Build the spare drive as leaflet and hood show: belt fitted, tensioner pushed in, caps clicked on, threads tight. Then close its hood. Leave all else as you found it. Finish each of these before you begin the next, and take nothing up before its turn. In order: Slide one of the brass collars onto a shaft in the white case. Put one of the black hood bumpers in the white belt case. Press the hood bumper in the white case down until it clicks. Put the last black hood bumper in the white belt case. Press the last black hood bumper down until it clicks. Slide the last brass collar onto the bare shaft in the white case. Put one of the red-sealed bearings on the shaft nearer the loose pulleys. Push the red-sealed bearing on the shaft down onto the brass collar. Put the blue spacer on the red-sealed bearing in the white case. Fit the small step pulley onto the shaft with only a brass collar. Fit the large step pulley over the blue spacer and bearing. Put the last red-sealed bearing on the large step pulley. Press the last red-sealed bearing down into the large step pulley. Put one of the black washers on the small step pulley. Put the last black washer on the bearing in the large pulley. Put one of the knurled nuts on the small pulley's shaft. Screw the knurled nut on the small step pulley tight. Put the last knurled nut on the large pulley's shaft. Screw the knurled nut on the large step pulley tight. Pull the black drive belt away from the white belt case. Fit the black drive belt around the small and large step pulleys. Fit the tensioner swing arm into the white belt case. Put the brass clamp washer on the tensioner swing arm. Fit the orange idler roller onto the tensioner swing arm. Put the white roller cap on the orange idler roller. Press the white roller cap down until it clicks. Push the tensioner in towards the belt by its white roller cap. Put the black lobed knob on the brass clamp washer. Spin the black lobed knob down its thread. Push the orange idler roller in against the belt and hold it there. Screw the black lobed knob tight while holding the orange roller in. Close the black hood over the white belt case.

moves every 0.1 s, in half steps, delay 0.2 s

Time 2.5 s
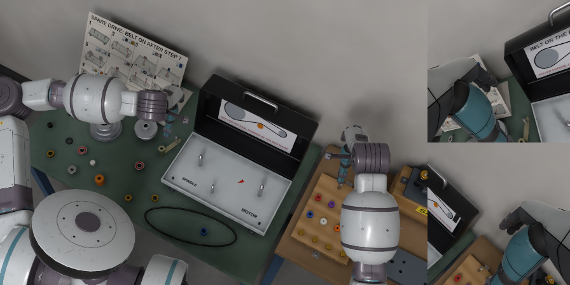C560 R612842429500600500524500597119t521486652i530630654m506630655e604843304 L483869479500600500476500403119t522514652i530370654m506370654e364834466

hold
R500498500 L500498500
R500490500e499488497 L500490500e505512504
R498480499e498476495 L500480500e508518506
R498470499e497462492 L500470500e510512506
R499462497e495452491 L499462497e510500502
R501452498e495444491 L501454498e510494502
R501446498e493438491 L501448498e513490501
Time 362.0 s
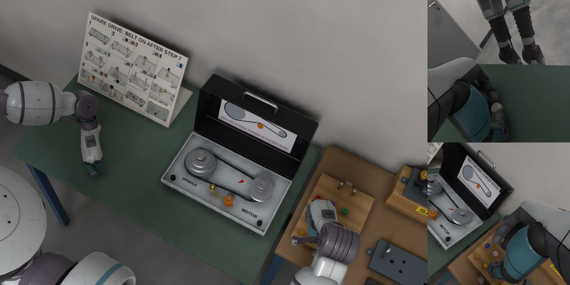C560 R587854378500600500514500599034t521530653i534585655m509585654e545858265 L411936466500600500471500596007t524463633i527425634m509445593e315834457

Lt501493498i501506498m500500496
Li501507498m500500496
Lm500500496
Lm500500496
L497502501m500500496
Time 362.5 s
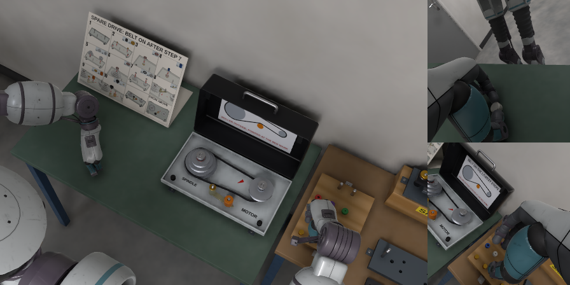C560 R587854378500600500514500599034t521530653i534585655m509585654e545858265 L411936466500600500471500596005t524460632i527425634m509446586e315834457

L497490501
L504472500m500500496
L528450494503504499500
L556438484503506499500e527480520
L584442474503508499500t500495499i501506498m500498498e548488524
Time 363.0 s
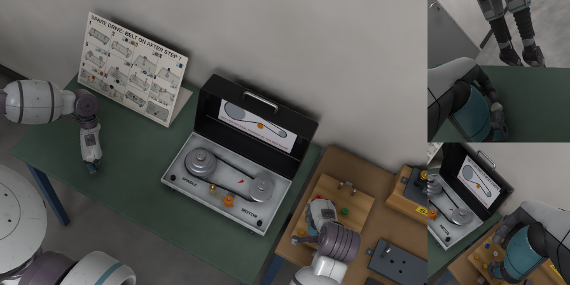C560 R587854379500600500514500599034t521530653i534585655m509585654e545858265 L411932466500600500471500596004t524461632i527426634m509446581e314833457

L599452470503506499500t500497500i500503499e563498526
L606462468503506499500t500498500m500499500e574504524
L605468470503506499500e581506523
L608470469501506498500e587506521
L609472467501504498500m500500501e590506518
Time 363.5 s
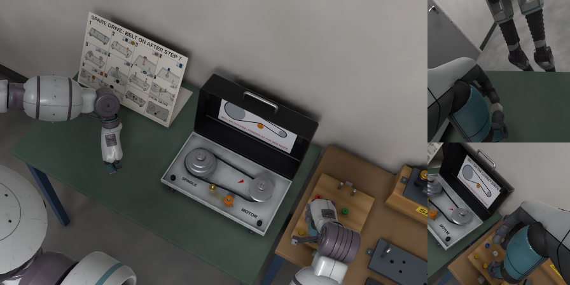C560 R587854378500600500514500599034t521530653i534585655m509585654e545858265 L434920459501600503477497597006t524461633i527426635m509444579e327831463

L611474468501504498500e592506514
L610474470e593504510
L610476470501502498500e596502507
L610476470e598502504
L610476470e600502498
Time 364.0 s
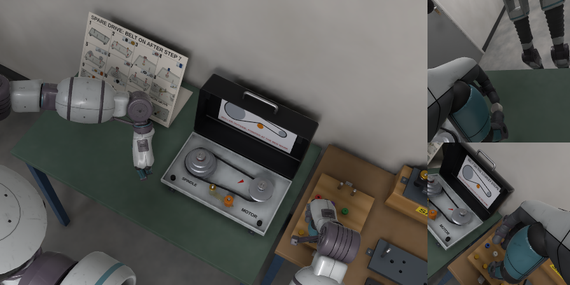C560 R587854378500600500514500599034t521530653i534585655m509585654e545858265 L462912452502600504481497598006t524461633i527426635m509444580e350832467

L610478470e600500494
L610482470501498498500t501496498e602500490
L610488465500496500500t501495498i501504498m500500499e602504484
L610494463500496500500t501494498i501505498e604506478
L611496462498496499500t501494498e605504472
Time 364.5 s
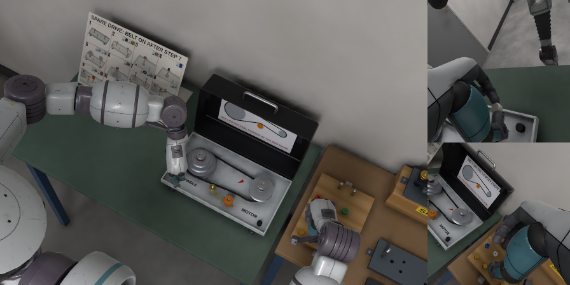C560 R587854378500600500514500599034t521530653i534585655m509585654e545858265 L489907444502600504480497598006t524461633i527426635m509444580e376832466

L609504461498494499500t501493497i501507497e603506467
L607508460497492501500e603508460
L607514460497492501500t501492497i501508496e604510452
L605520461498494499500e600510446
L587530467500494500500
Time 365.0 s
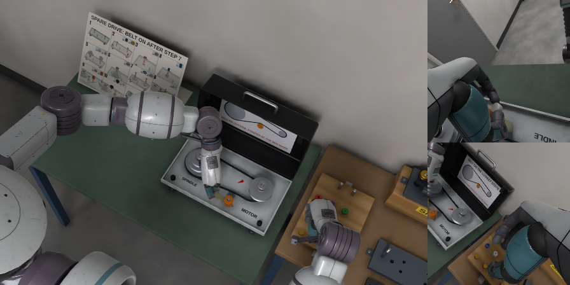C560 R587854378500600500514500599034t521530653i534585655m509585654e545858265 L514907435501600502476499597005t524460633i527426635m509444579e403834458

L563538474500494500500
L531530487
L510512498
hold
hold
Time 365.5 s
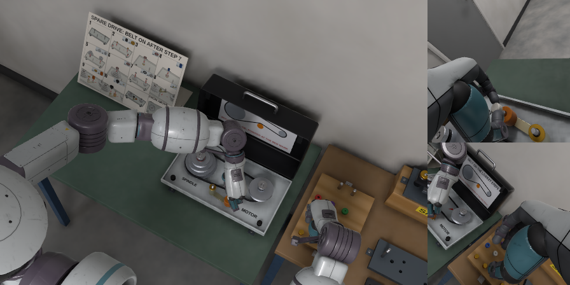C560 R587855378500600500514500599034t521530653i534585655m509585654e545858265 L534914427499600500471500596005t524460633i527426635m509444579e423837445

hold
hold
hold
L502502501
hold
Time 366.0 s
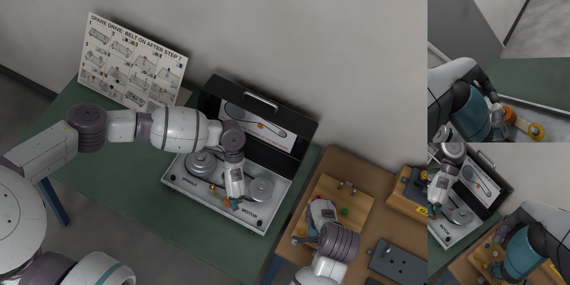C560 R587854378500600500514500599034t521530653i534585655m509585654e545858265 L534914427500600500471500596005t524460633i527426635m509444579e423837446

hold
hold
L498510499
L496522498
L496526498
L498520499
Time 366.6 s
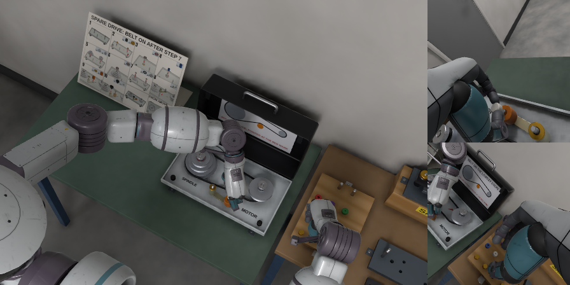C560 R587854378500600500514500599034t521530653i534585655m509585654e545858265 L534914427500600500471500596005t524460633i527426635m509444579e423838445

L500510500
L501506498
hold
hold
Lt501496499i501504498
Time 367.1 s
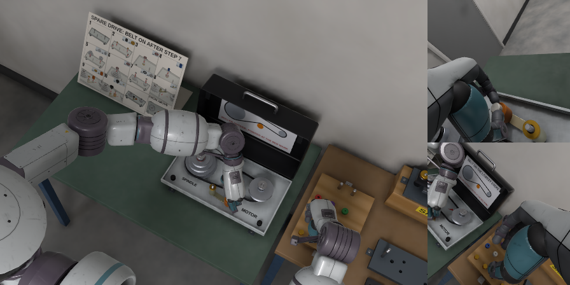C560 R587854378500600500514500599034t521530653i534585655m509585654e545858265 L533918427500600500471500596005t524460633i527426635m509444579e423840444

Lt500499500i500501500
Lt500501500i500499500
hold
Lt500501500i500498500
Lt500501500
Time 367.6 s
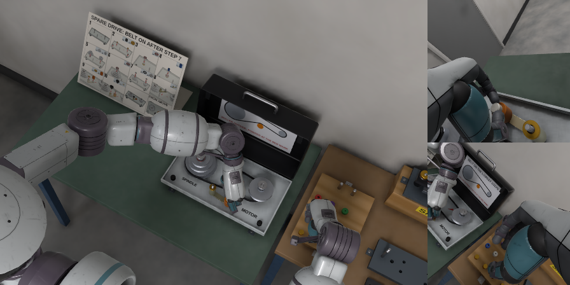C560 R587854378500600500514500599034t521530653i534585655m509585654e545858265 L533919427500600500471500596007t524462633i527425635m509444579e423840444

Lt500504500i499496500
hold
Lm500500501
Lt500499500i500498500m500501506
L500496500m500502509
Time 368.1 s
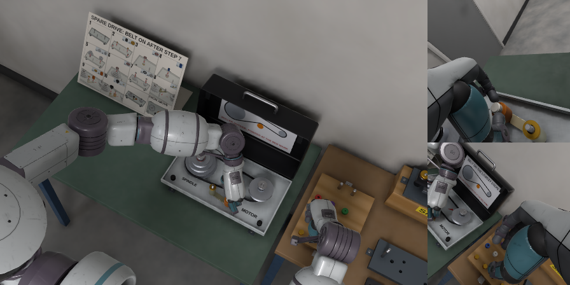C560 R587854378500600500514500599034t521530653i534585655m509585654e545858265 L534919427500600500471500596013t524466633i526421635m509444579e423840444

L502486501m500502509
L501480503t500498500i500503500m500500509
L501480503t500498500i500502500m500499505
L500488500t501489496i502510496m500499500e499488508
Lt500498500i500501500m500500501e500492504
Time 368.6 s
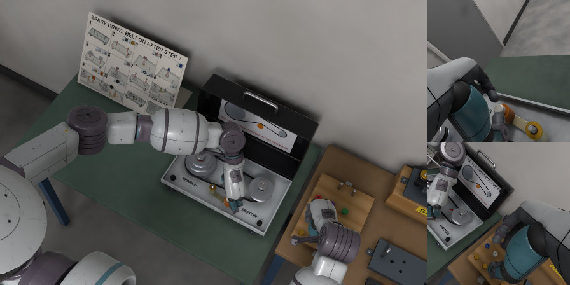C560 R587854378500600500514500599034t521530653i534585655m509585654e545858265 L534916427500600500471500596010t524464633i526421635m509446591e423839445

L500498500t500497499i500504499m499500500
Lt499504502i499496502m500500502
Lt500501502i500501502
Lt500497501i500503502
Lt500495501
Lt500495500i501505500
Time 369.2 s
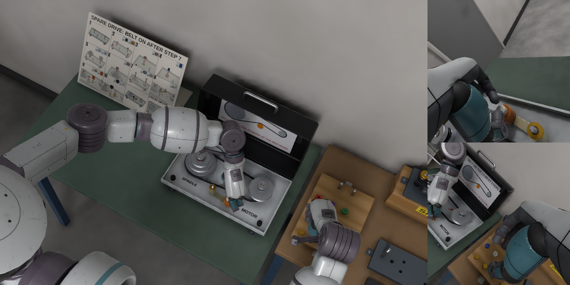C560 R587854378500600500514500599034t521530653i534585655m509585654e545858265 L534915427500600500471500596005t524460633i527424635m509446593e423838446

Lt500496500i501505500
Lt500496500i501505500
Li501505500
Lt500496500i500503500
L500504500t500496500
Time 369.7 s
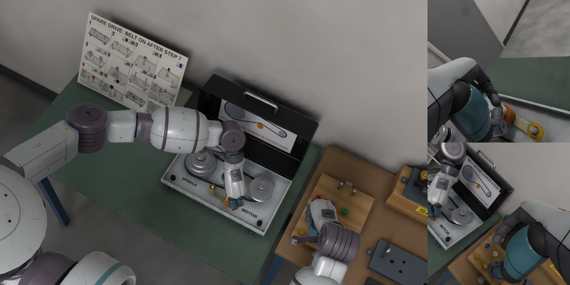C560 R587854378500600500514500599034t521530653i534585655m509585654e545858265 L534915427500600500471500596000t524454634i528432636m509446593e423838446

L500510500t500497498i500504498m500500499
L500516500t501494496i501507496m500501496
L500522500t500498498i500503499
L497526501t502489494i502510494m500500496
L497530501t503480489i504518489m500500496
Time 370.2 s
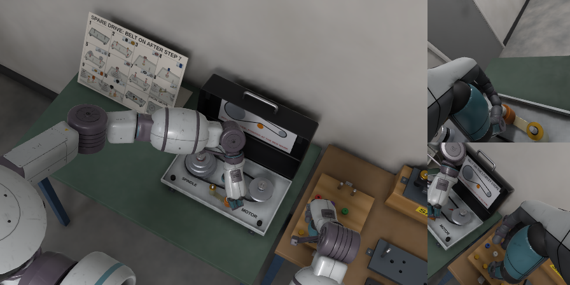C560 R587854378500600500514500599034t521530653i534585655m509585654e545858265 L534916427500600500471500596000t524451633i528435635m509446592e423838445

L498534504t505474484i505523484m500500496
L498534504i505523485m500500496
L498536504m500500496
Lm500500496
Lm500500496
